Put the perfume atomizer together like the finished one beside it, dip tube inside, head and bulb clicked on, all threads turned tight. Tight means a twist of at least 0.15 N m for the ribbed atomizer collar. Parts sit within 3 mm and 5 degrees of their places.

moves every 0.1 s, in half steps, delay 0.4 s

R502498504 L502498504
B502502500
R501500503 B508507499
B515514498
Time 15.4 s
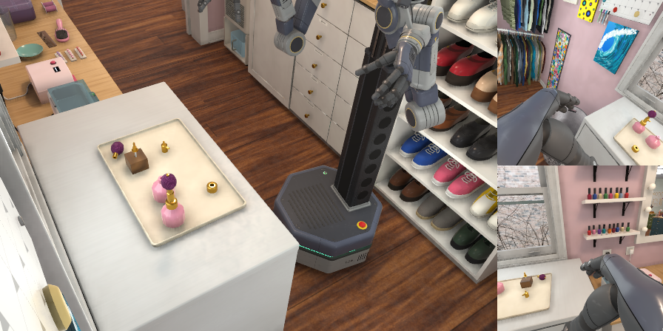C545 R488665585480568430405470498096t515488623i521606624m504606625r487607622l472604602e549711629 L584658484420558482481504598096t515512623i521394624m504394625r487393622l472396602e643705519

B523521498
B529527498
B535532497
B540537496
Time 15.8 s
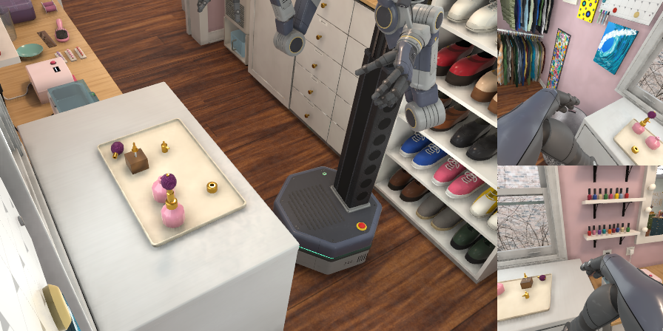C545 R487664583480568429405470498096t515488623i521606624m504606625r487607622l472604602e547711625 L583657482420557482481505598096t515512623i521394624m504394625r487393622l472396602e640705515

B544540496
B547542495
B549544495
B549545495
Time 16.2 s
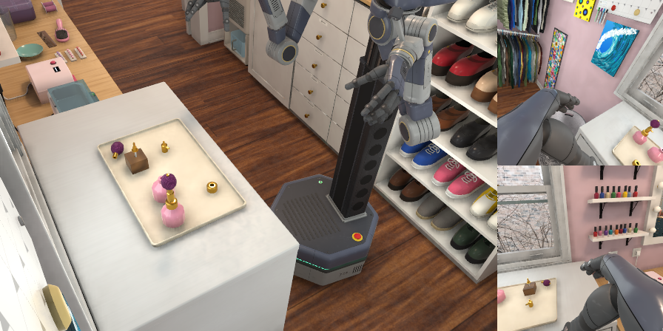C545 R477665564480568430405470499096t515488623i521606624m504606625r487607622l472604602e538711608 L572658462420558483482504598096t515512623i521394624m504394625r487393622l472396602e631705496

B548544496
B546542496
B543539496
B539536496
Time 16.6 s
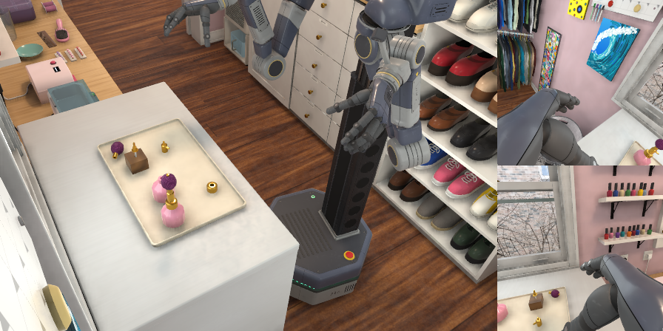C545 R463665540479568430405470500096t515488623i521606624m504606625r487607622l472604602e526711583 L557658437420558484483504599096t515512623i521394624m504394625r487393622l472396602e616705470

B534531497
B528526497
B521519498
B514513499
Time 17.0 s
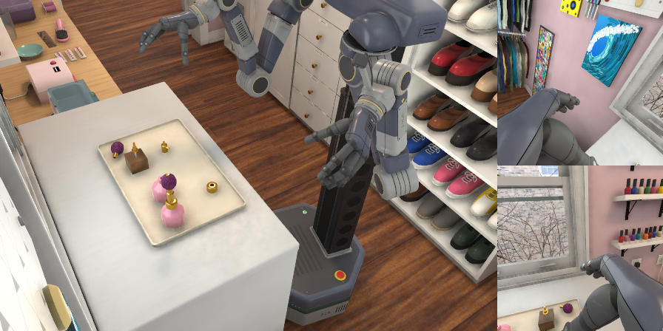C545 R450665516478568431405470501096t515488623i521606624m504606625r487607622l472604602e514711560 L542658411420558485485504599096t515512623i521394624m504394625r487393622l472396602e603705446

B506506499
hold
hold
hold
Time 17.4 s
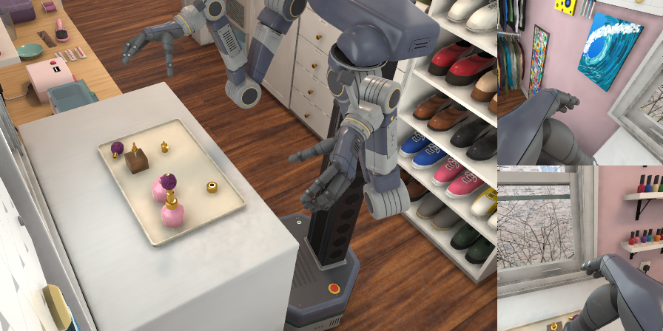C545 R444665506477568431405470502096t515488623i521606624m504606625r487607622l472604602e508711549 L536659401420558486485504599096t515512623i521394624m504394625r487393622l472396602e596705434

hold
hold
hold
hold
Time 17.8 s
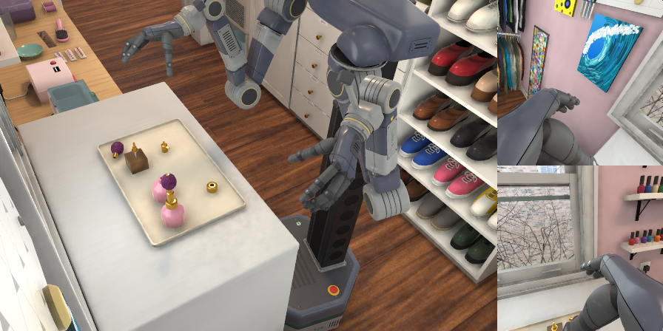C545 R445664508477568430405470502096t515488623i521606624m504606625r487607622l472604602e508711548 L537658403419557485485504599096t515512623i521394624m504394625r487393622l472396602e596705433

hold
hold
hold
R501492503e500494500 L501492503e498494499
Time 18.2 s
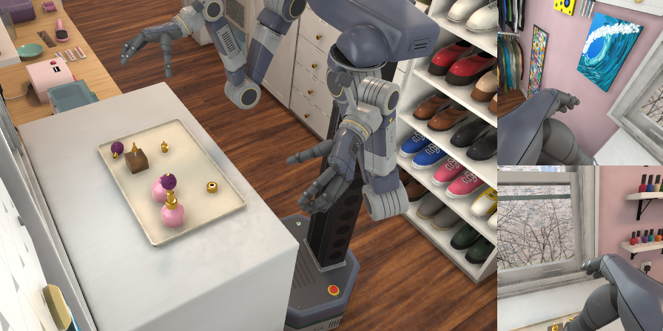C545 R444665507477568431405470502096t515488623i521606624m504606625r487607622l472604602e507711548 L536658401420558486485504599096t515512623i521394624m504394625r487393622l472396602e596705433

R502478501e500478500 L501478503e500478500
R502462501e500464500 L501462503e501464498
R502456504e498456499 L502454504e499456497
R501458506e500458500 L502456504e498458499
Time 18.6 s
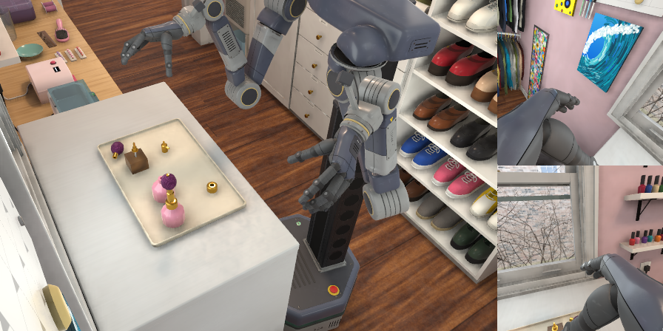C545 R444664507477568431405470502096t515488623i521606624m504606625r487607622l472604602e507711548 L536658402419558486485504599096t515512623i521394624m504394625r487393622l472396602e596704433

R502466504e503466502 L502466504e498470506
R501482503e503482502 L501482503e498486506
R501496503
hold
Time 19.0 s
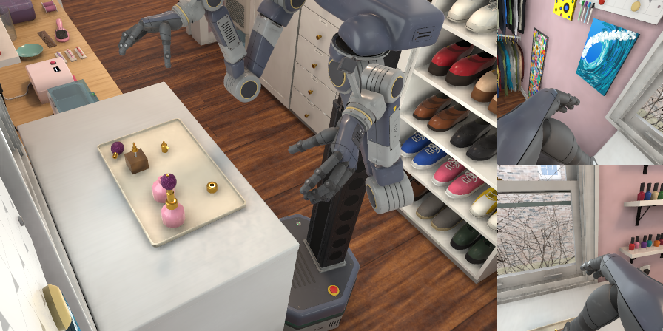C545 R444655507477568431405470502096t515488623i521606624m504606625r487607622l472604602e507702548 L536649402420558485485504599096t515512623i521394624m504394625r487393622l472396602e596695433

hold
hold
hold
hold
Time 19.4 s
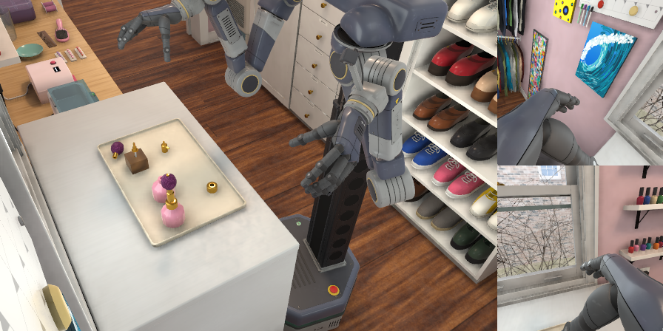C545 R444653507477568431405470502096t515488623i521606624m504606625r487607622l472604602e508700548 L536647402420558486485504599096t515512623i521394624m504394625r487393622l472396602e596693433

L502498504i501500500m501500500r500516501l500505502
Li502500500r500544493l502529507
Lm502500500r502563465l506558491
Li502500500r503549448l507559464
Lr502521456l505534455
Lr501504480l501508466
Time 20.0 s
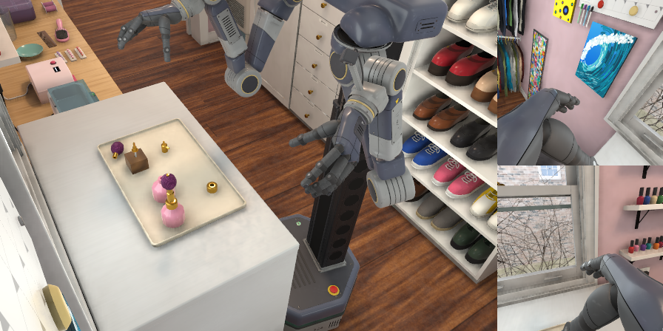C545 R444653507477568431405470502096t515488623i521606624m504606625r487607622l472604602e508700548 L536647402420558486485504599096t515512623i522395624m504394625r487402623l472399604e596693433

Ll500500488
Lr500500498l501500498
Ri499500500m500496500 Lr500499496l501500497
Ri497500500m500476497r500484501l500495502 Ll500499497
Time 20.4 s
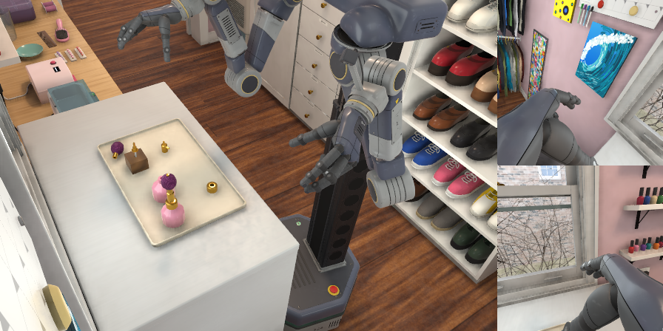C545 R444653507477568431405470502096t515488623i521606624m504606625r487607622l472604602e507700548 L536647402420558486485504599096t515512623i524395624m506394625r490460572l479462569e596693433

Ri496500500m501449480r500456492l502471507 Lr500500498l500500498
Ri495500500m502445456r502438465l506442491 Lr500500499
Rm502465456r503451448l507441464
Rm501487472r503477457l505466455
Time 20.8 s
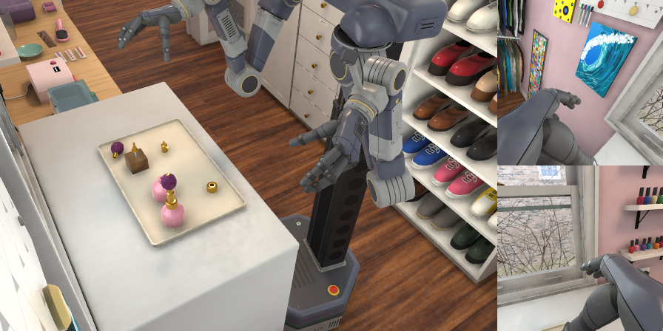C545 R444653507477568431405470502096t515488623i521606624m504604625r487606622l472604602e507700548 L536647402420558486485504599096t515512623i524395624m506394625r490460568l479461561e596693433

Rr501496479l501493467
Rm500499495l500501486
Rr500501495l501500495
R502498504t500502501i500494502r500501496l500499497 L502498504t500498501i500504501m500502500
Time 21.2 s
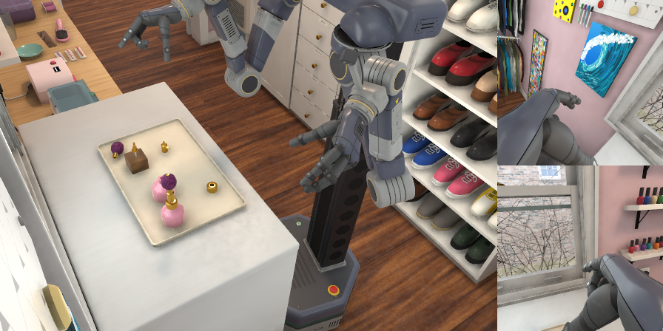C545 R444653507477568431405470502073t515488623i515605624m506545582r490540581l479540584e507700548 L536647402420558486485504599096t515512623i524395624m506394625r490460567l479461560e596693433

R502492504t500511502i500484502 L504486505t500490501i500514501m500511500
R502486504t500512501i500484501l500500499 L507472507501500498500t500489501i500514501m500512500
R502496504t500513501i500489500 L501466513501502496500t500487501i500511500m500512500
R502510501i500491499 L490468522501504496500t500488500i500510500m500512500
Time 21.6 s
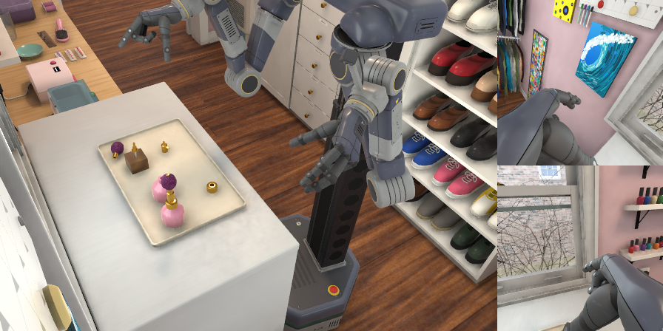C545 R444653507477568431405470502072t515488623i515605624m506544575r490540568l479539561e507700548 L536647402420558486485504599096t515512623i524395624m506394625r490460566l479461560e596693433

R499524497i500488500 L471474536502506494500t500488500i500511500m500512500
R496536495498498499500t500502498i500488500 L453482548501506491500t500488500i500511500m500512500e499420440
R493548493499496494500t500507499i500488500 L437494559502508487500t500488500i500511500m500512500e507400440
R491554492498494492500t500510500i500495500 L426506564503510485500t500489500i500505500m500511500e491388441
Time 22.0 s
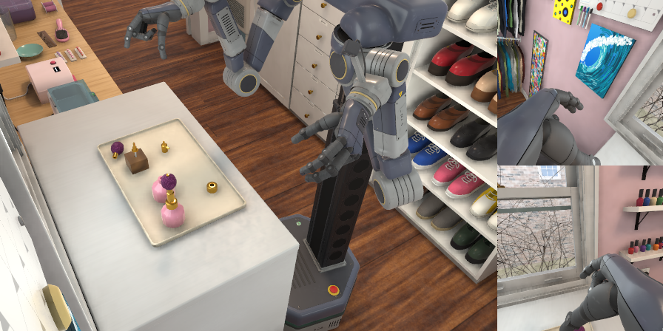C545 R444652507477568431405470502050t515502627i515588625m506544574r490540566l479539559e507699548 L536641403421559486486504599075t515499625i524410626m506407625r490460566l479461560e598683424

R488560489497492491500t500511500i500495500 L422514563502510482500t500492500i500506500m500505500e475378443
R486564488498490489500t500511500i500496500 L421522561502512482500t500498500m500504500e467372456
R483564486499488487500t500510500 L421528558502512482500t500501500i500502500m500501500e456368468
R481562485497488486500t500501500 L419532557502512479500t500494499i500504499m500505499r500500499l500500499e438366478
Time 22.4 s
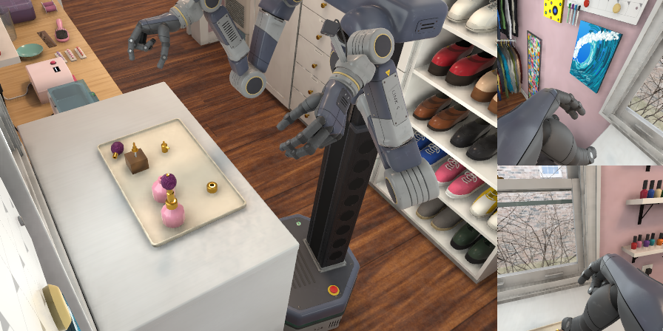C545 R443661505481569430404473500036t515508624i515574625m506544574r490540566l479539559e513704553 L524639414425566491492504600046t515484625i524424626m506423625r490460566l479461560e596662410

R478560486497488486500t500506499i500491498m500500498r500500499l500500499 L420536552502514479500t500498500i500501500m500501500e421384493
R478562486498488484500t500504500i499500500m500499500r500499500l501500500 L419538550502514479500e397436496
R480562480500488486500t500508499i500494499m500500499r500500499l500500499 L420542548502514479500i500498500e379488499
R479558477501490488500t499500500i500504501m500500501r500500501l500500501 L421548546500514478500i500499500e375510508
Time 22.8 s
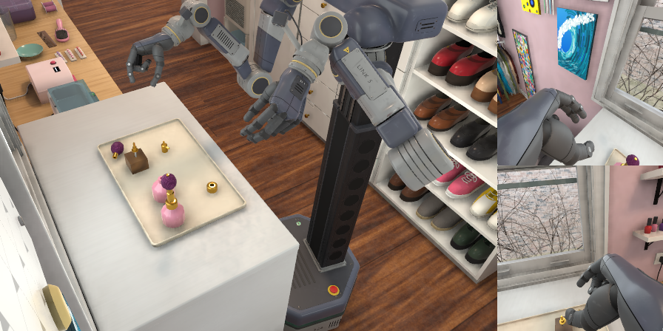C545 R440675501493569428402482492022t515520625i515570625m506544574r490540566l479539559e517706557 L507645427435576498501503600038t515480625i524428626m506428625r490460566l479461560e586632402

R482554476499492490500t499500500 L424552543500512478500e388506517
R488550475498494492500 L426556542499512480500e408486523
R493542474499496494500 L430560540496514481500e417478531
R501534474 L432564537496512481500e424480531
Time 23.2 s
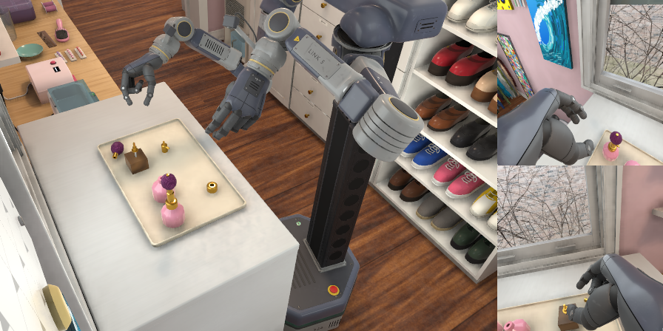C545 R435689496507568427402493483014t515525624i515566625m506543573r490540565l479539559e516706557 L489655438449586504511502599034t515478625i524429625m506429625r490460566l479461559e561625403

R504528479 L438572531497512483500e427504533
R504524483 L443578527498510484500e436524527
R504516486 L452582521497510486500e445536526
R504510491 L464582514496508488500e457538522
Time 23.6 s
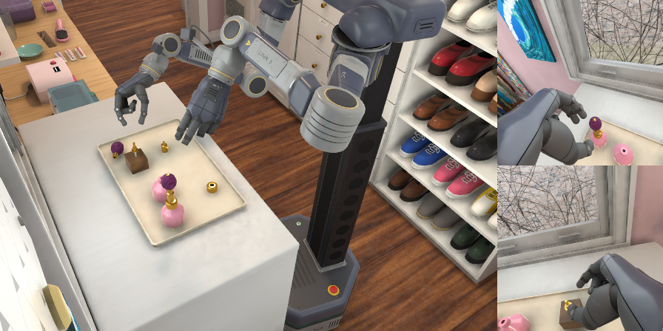C545 R433700490515567427402498479017t515524624i515569626m506544574r490540566l479539560e516706556 L473669447464593507521501598035t515478625i524428626m506429625r490460566l479461559e541621409

R505504496 L477574509498506492500e471540514
L488562507499504494500e484544506
R503498502 L499544504e489540505
L503530502e496526502
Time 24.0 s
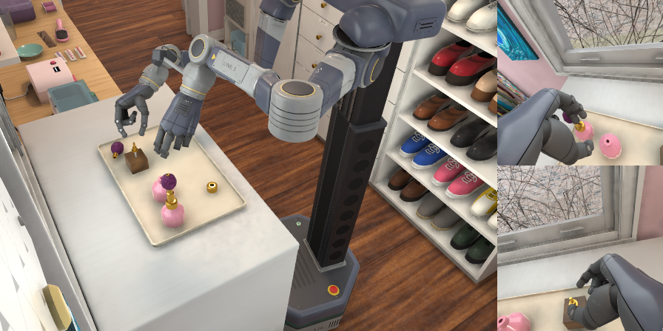C545 R433705486514567427402498479017t515524624i515569626m506544574r490540566l479539560e517706556 L461687452476597506529501596035t515478625i524428626m506429625r490460566l479461559e528628415

L502516501
hold
hold
hold
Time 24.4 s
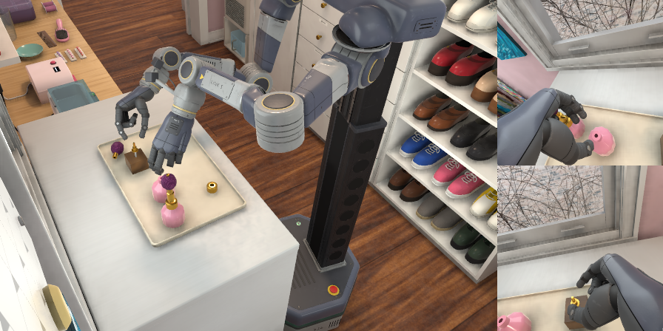C545 R433705486514567427402498479017t515524624i515569626m506544574r490540566l479539560e518706556 L459699453480598506531500595035t515478625i524428626m506429625r490460566l479461559e526636417

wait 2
R503498502 L505496503
hold
R503498502
hold
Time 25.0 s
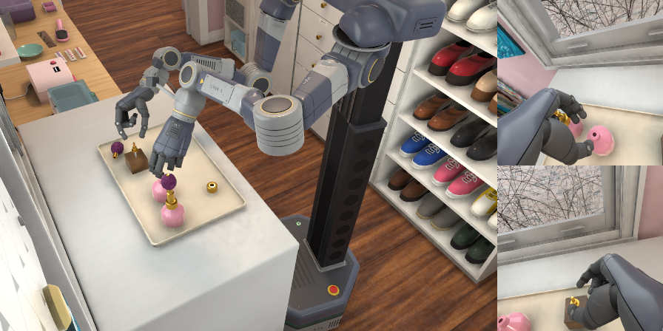C545 R433706486514567427402498479017t515524624i515569626m506544574r490540566l479539560e517706556 L458701453480598506531500595035t515478625i524428626m506429625r490460566l479461559e526636417

hold
R501490506 L501490503
R501486510 L501486503
R499500504 L498508503
R501520496 L495536504
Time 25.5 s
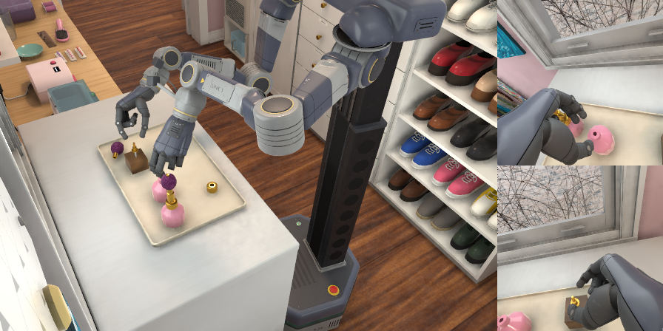C545 R434705486514567427402498479017t515524624i515569626m506544574r490540566l479539560e518706556 L459701453480598506531500595035t515478625i524428626m506429625r490460566l479461559e526636417

R502534487 L494552501e489524509
R504538483e508504503 L494554498
R504530486 L497542501
R504518491501500503500 L501526503
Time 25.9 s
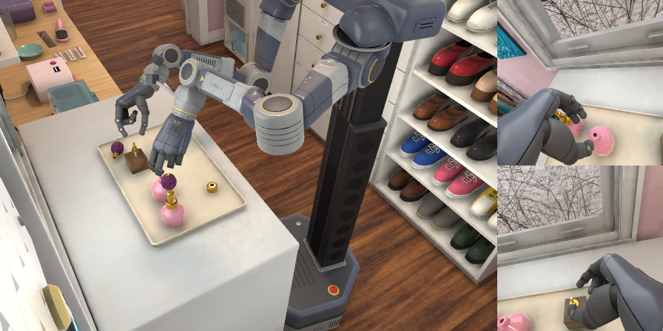C545 R433705486514567427402498479017t515524624i515569626m506544574r490540566l479539560e518706557 L458702453480598506531500595035t515478625i524428626m506429625r490460566l479461559e525638417

R505510496 L503514502
R504502501500500500500
hold
hold
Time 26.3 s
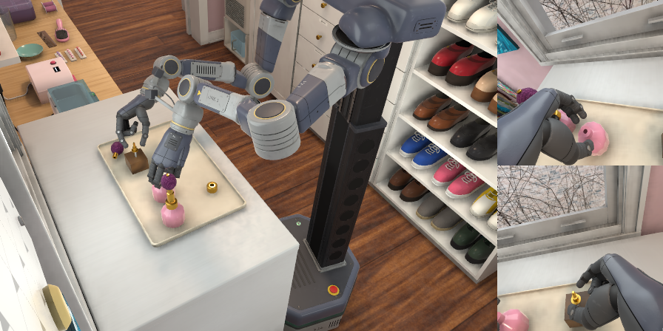C545 R433712483514567427402498479017t515524624i515569626m506544574r490540566l479539560e519707557 L457712453480598506531500595035t515478625i524428626m506429625r490460566l479461559e524642419

hold
hold
Rt500505500i499495500 Lt500494500i500505500m500505500
hold
Rt500505500i500494500 Li500506500m500505500
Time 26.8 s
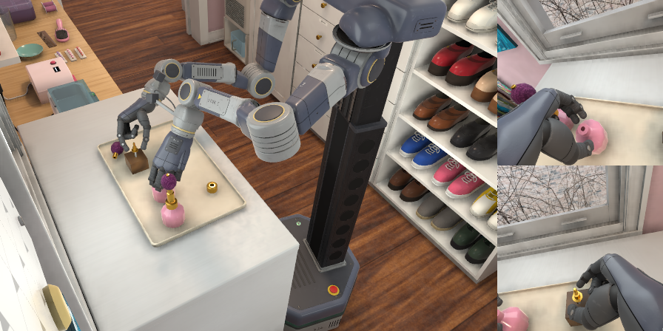C545 R434713483514567427402498479017t515524624i515569626m506544574r490540566l479539560e519707557 L457713453480598506531500595035t515478625i524428626m506429625r490460566l479461559e524642419

Rt501504500i501494500 Lt500495500i500506500m500505500
Rt500504500i501494500 Lt500495500i500506500m500505500
Rt500504500i501494500 Li500506500m500505500
Rt500504500i501494500 Lt500495500i500506500m500505500
Rt500504500i500494500 Lt500500499i500506500m500505500
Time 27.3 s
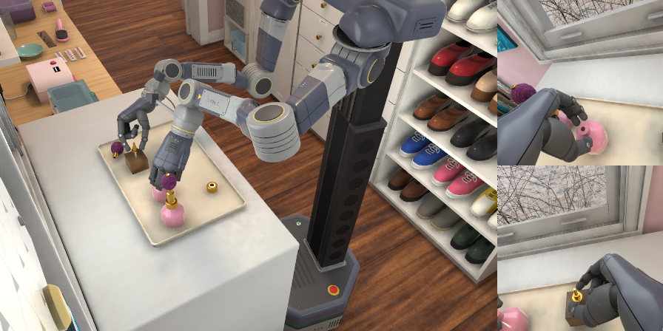C545 R434713483514567427402498479009t515530624i515563626m506544574r490540566l479539560e519707557 L457713453480598506531500595022t515472625i524435626m506434625r490460566l479461559e524642419

Rt500504500i500493499 Li500501500m500505500
Rt500503499i500495498 Lt500497499i499503499m500501499
Rt501507498i502492497m500500498r500500498l500500498 Lt501492499i499504499m500501499
Rt501512496i502488495m500500497r500500497l501500497 Lt501487497i499506498m500503498r500500497l500499498
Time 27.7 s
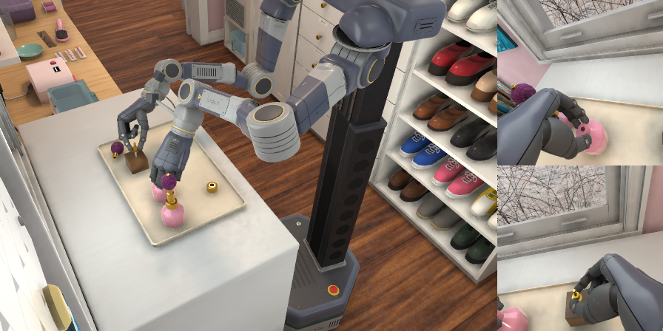C545 R434713483514567427402498479002t515534624i516557626m506544574r490540566l479539560e519707557 L457713453480598506531500595013t515469625i524440626m506440626r490460566l479461559e524642419

Rm500500497 Lt501489497i499505498l501500497
R501498503t501508497i501492497m500500497r500500497l501501497 Lr500500497l501499497
Rt501504498i501495498m500500497r500500497 Lt501491498r500500497l501499498
Rm500500497l500500498 Lr500500497l500500498
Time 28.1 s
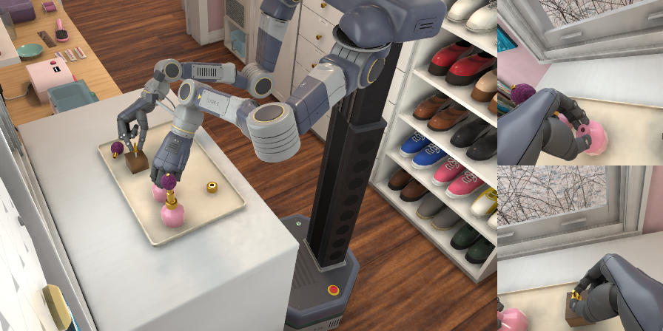C545 R434713483514567427402498479001t515534624i516556626m506544573r490540565l479539559e519707557 L457713453480598506531500595012t515468625i524442626m506441625r490460566l479461559e524642419

Rm500500497r500501498l500500498 L502498501l500500498
R502498501t500506499l500501498 Lr500500497l500500498
hold
Lt500490497i499506498r500499498l500499498
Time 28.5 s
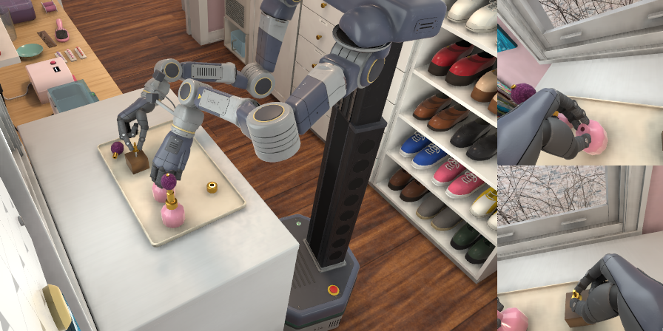C545 R434713483514567427402498479001t515534624i516555625m506544569r490540562l479540556e519707557 L457713453480598506531500595011t515468624i524442626m506442625r490460562l479460556e524642419

R502494501 L503492502r500499498l500499498
R501484503 L503482502m500504498
R502476504 L508478506r500499499l500499499
R502472504 L523486515500504500500t501489497i498507498m500505498r499499499l500499499
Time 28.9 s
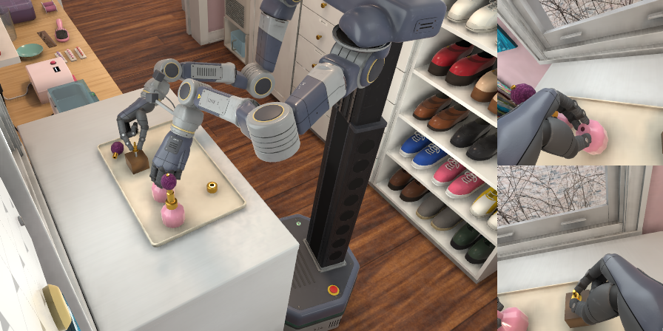C545 R433713483514567427402498479001t515534624i516555625m506544567r490541560l479541554e519707557 L457713453480598506531500595011t515467625i524442626m506441625r490460559l479460553e524642419

R503470502499500502500 L535490523500506500500t501488497
R505470503 L538492525500506500500r499499499
R504468505 L531496523m500506497r500498499
R502466504 L519506515500502500500
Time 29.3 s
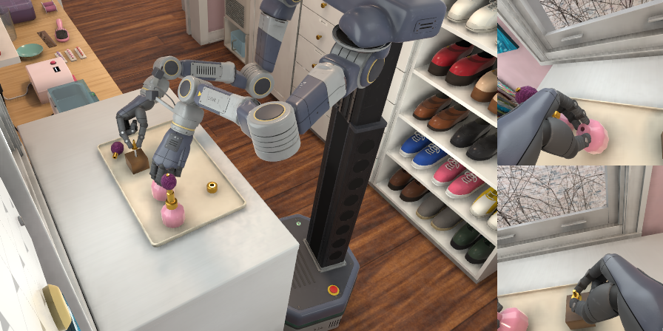C545 R433710483514567427402498479001t515534624i516556625m506544567r490541560l479541554e518706556 L458710454480598506531500595011t515467624i524442626m506441625r490459557l478459551e525641418

R509464504501502498500 L509508508
R523462506504502498500
R535464509506504499500
R543466512506506499500
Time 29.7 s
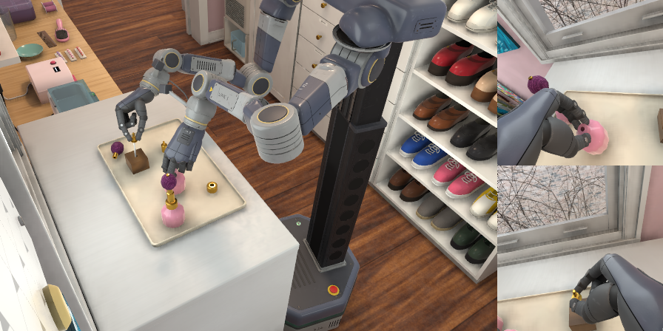C545 R434703483513567427402497479001t515534624i516556625m506544567r490541560l479541554e516705555 L465710458480598507535500594010t515467625i524442626m506441625r490457556l478458551e526642417

R540474512506504499500 L503496502
R528484509
R513498502i501495499r499501499
R506510494
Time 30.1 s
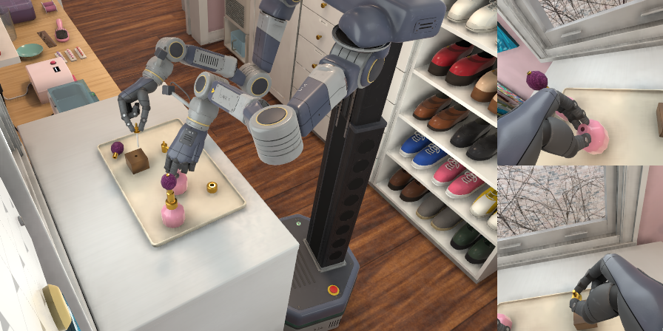C545 R439695485512569429402499482001t515534624i516556625m506544567r490541560l479541554e517706555 L465711459481598507535500594010t515467625i524442626m506441625r490457556l478458551e526642417

R504512493
hold
R503500499
hold
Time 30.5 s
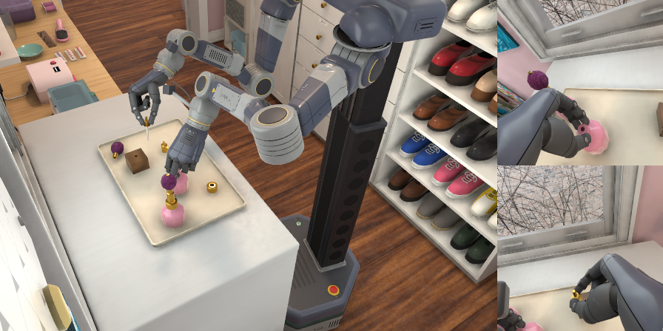C545 R444693485511571430401500483001t515534624i516556626m506544567r490542560l479541553e519706555 L465711459481598507535500594010t515467625i524442626m506441625r490457556l478458551e526642417

hold
L502498501498500499500t502483494i498509497m499508496
L502498501497500498500t502480492i498511496m499510495
L501498503497500498500t502479492i498512496m499511495
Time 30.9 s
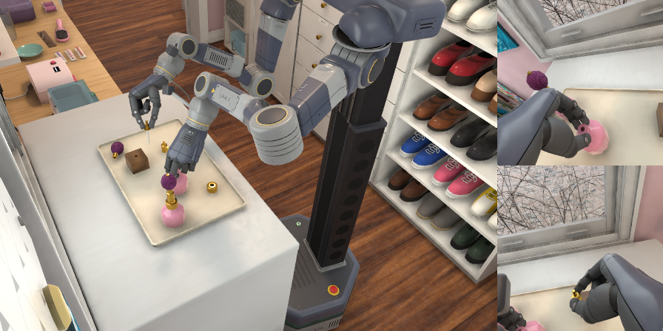C545 R444695484512571430401500483001t515534624i517556626m506544567r490542559l479541553e519706556 L465711459481598507535500594010t515467625i524442626m506441625r490457556l478458551e526642417

L502500504497500498500t502480493
L502502504
L503502502e494494506
L503502502e495494504
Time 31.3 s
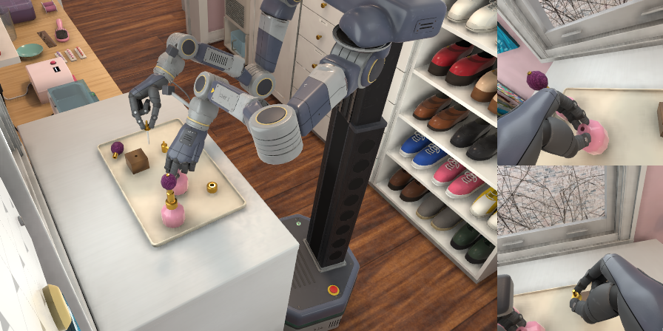C545 R444695484512571430401500483001t515534624i517556626m506544567r490542559l479541553e519706556 L465711459482598506535501594009t515466624i524442626m506441625r490457556l478458551e525642418

L503502502e499502502
L502502501
hold
hold
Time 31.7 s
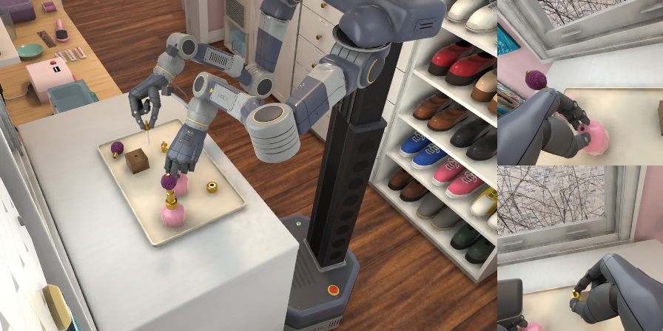C545 R444695484512571430401500483001t515534624i517556626m506544567r490542559l479541553e519707555 L465712459482598505535502594009t515466624i524443626m505442625r490457556l478458551e524642419

hold
L502500501t501485495i498508497m500507497
Lt500495499i499503499m500503499
Rt501505499l500500501 Lt500501500i500499500m500499500
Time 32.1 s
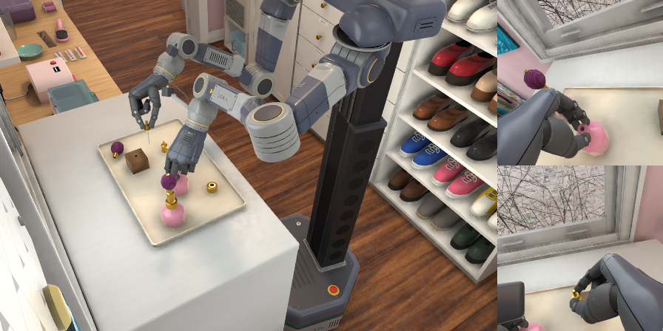C545 R444695484512570430401500483001t515534624i517556626m506544567r490542559l479541553e519706556 L465713459482598505535502594009t515466624i524443626m505442625r490457556l478458551e524642419

Lt500502500i500498500m500498500
Lt500503500i500497500m500496500
L504496501t500503500i500496500m500495500
L504488501t500511499i501486499m500488500r500502504l500502504
